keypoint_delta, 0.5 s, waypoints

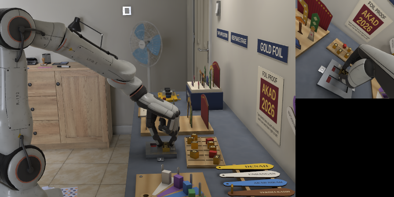R 48 460 1239, 4 100 1, 100 -4 0, 7, tips 22 48 176, 22 88 178, 9 64 88, -14 61 79, -31 59 72. Base. Camera 1298, -1 23 97, 100 3 0

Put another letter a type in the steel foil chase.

R503481499491500501510499500t500490500i500508499m500499503r500500501l501500500 B500500500
